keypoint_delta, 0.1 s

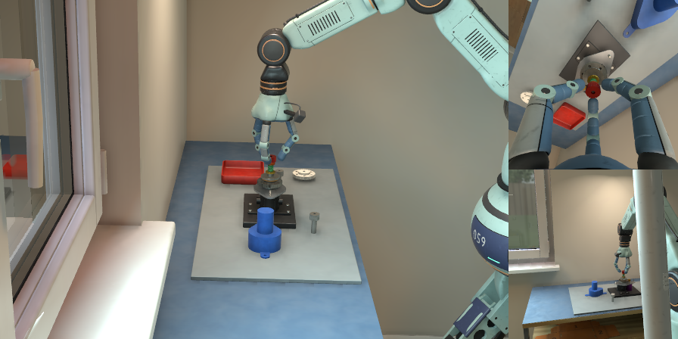R 56 626 1840, 0 100 1, -98 0 -18, 30, tips 0 -23 146, 20 11 146, -20 11 146. Base. Camera 781, 1 34 94, 100 -3 0

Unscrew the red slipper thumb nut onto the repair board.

R499500500496500477508500522t500501500i500500500m500500500 B500500500
